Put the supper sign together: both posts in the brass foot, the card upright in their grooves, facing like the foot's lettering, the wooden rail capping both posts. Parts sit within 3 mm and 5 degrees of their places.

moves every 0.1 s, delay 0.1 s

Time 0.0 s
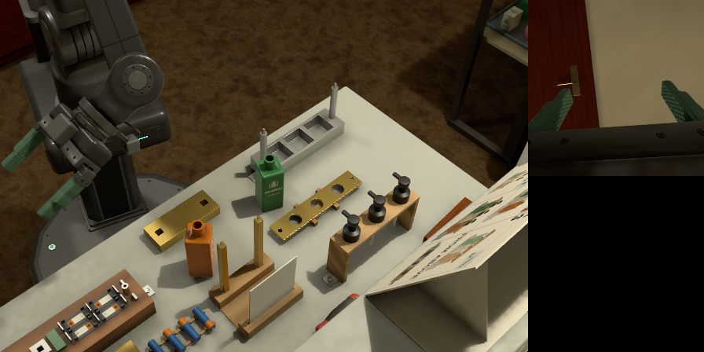C550 R415707413430543443562497421110e428614499

hold
R502502501500501498500
R505505501499504495500
R509509500499507491500
R514513501499509488500
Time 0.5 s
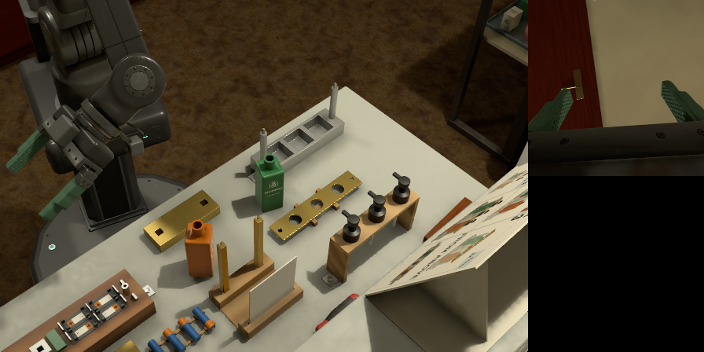C550 R417709413430548447557492418110e430614498

R517515502499510486500
R518516503499511485500
R518516504499512484500
R518515504498512484460
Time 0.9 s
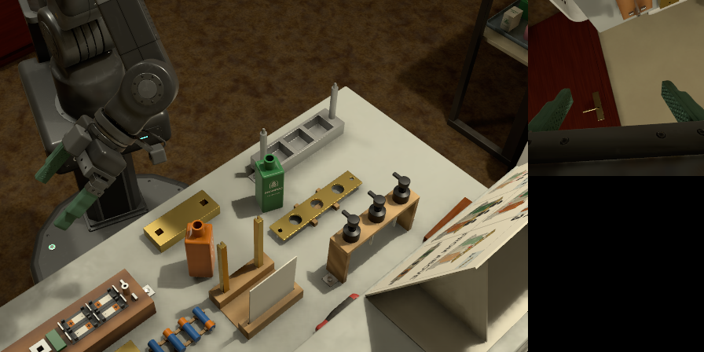C550 R425716414434562457540480411110e433615495

R519515504498511485460
R520515504499511485460
R521514504499512484500
R521513505499512484460
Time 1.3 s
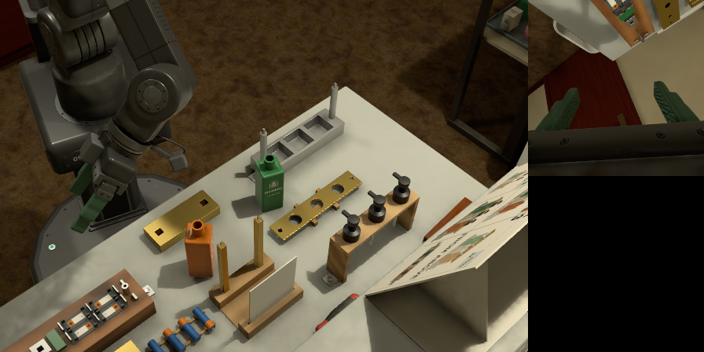C550 R432722415442573464521471407080e435616494

R521513505499511485470
R522512504499511485500
R523512504500511484500
R524511504499511484500
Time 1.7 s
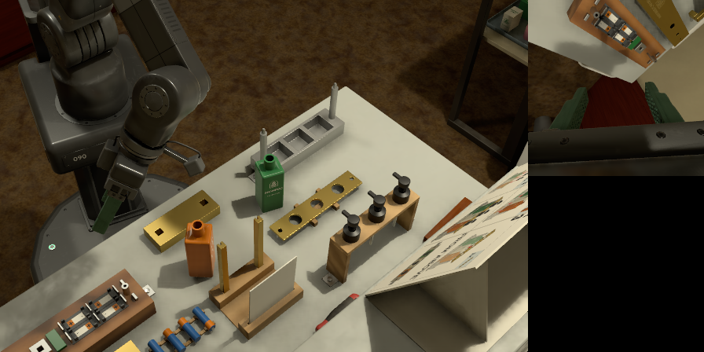C550 R443728417456586473495468405049e437617493

R524510503499512485500
R525510503499512485500
R525510503499511484500
R525509503499511484500
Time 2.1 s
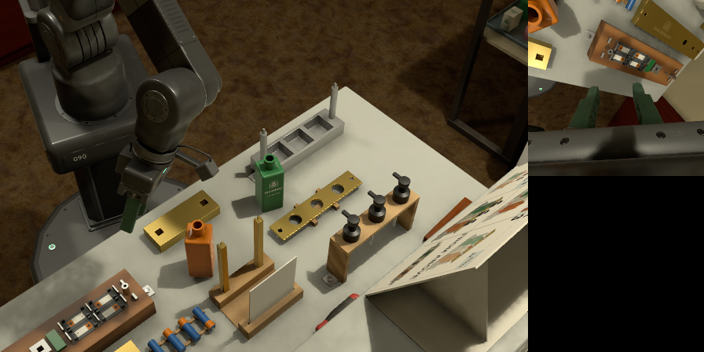C550 R454733418472593478472470409040e439617492

R524507502500511484500
R525507502500511484500
R526507502499511485500
R526507502499511485500
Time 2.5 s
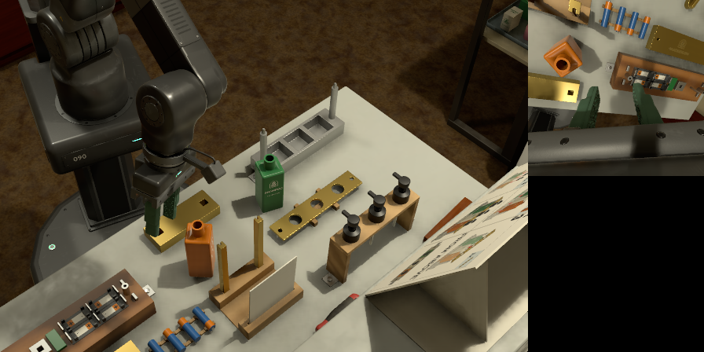C550 R465736418490597480451478416040e440618492

R526506501500511484500
R526505501500511484500
R525504501499512485500
R525504501499511485500
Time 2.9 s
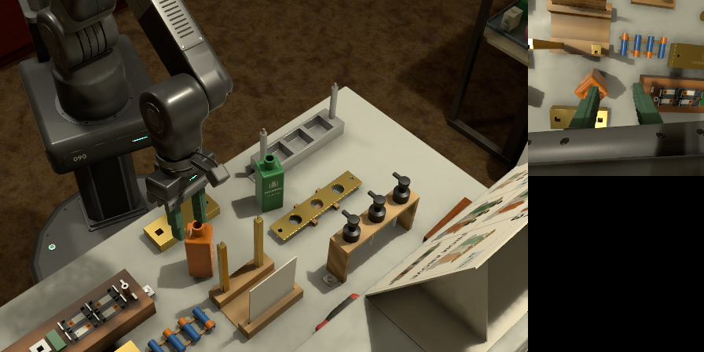C550 R476739418509597479434490426040e441618491

R521503501499509487500
R515502500499507490500
R508501501500504494500
hold
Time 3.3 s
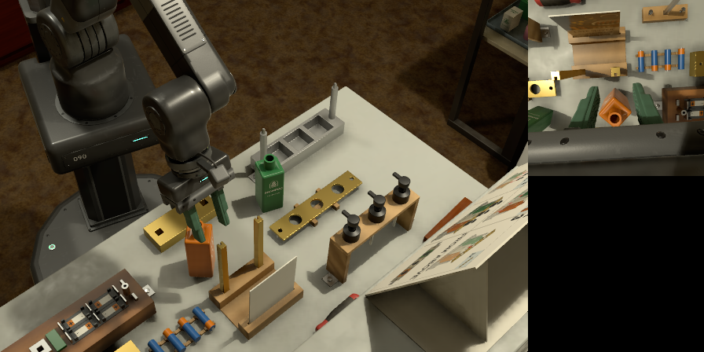C550 R483740418520595476426499433040e442619491

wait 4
R499499501
hold
hold
R499501500
R501506496
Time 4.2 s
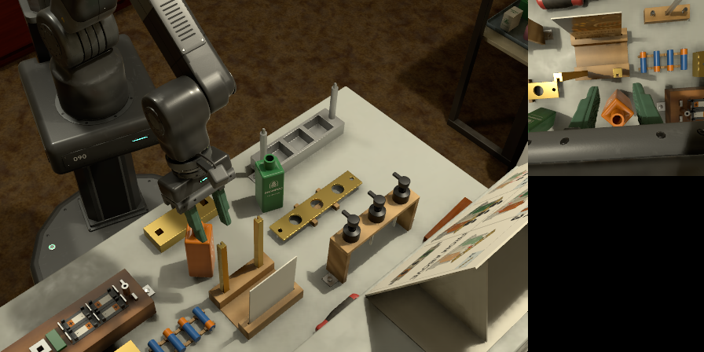C550 R483740419521595477425500433040e442619491

R504512492500501500490
R506522490
R507529490
R506528492
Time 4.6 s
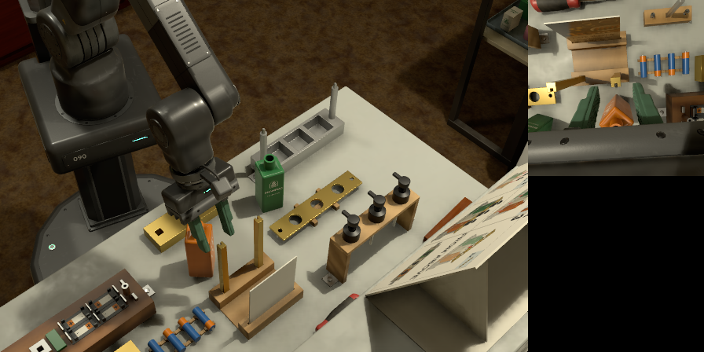C550 R485747415521595477425500434040e448623483

R505522494
R503516497
R502512498
hold
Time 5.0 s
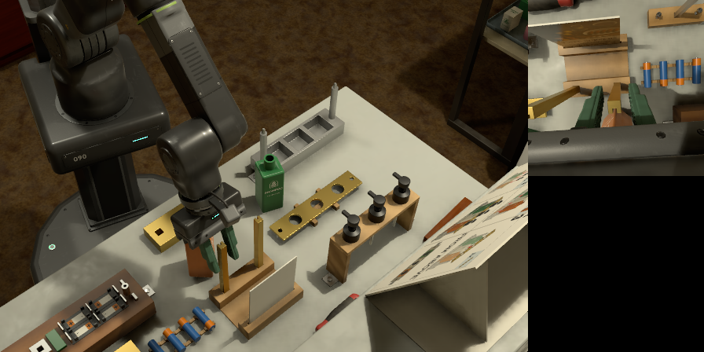C550 R487756413521595477425500434030e452627478

R500501500
hold
R499499501499500500470
hold
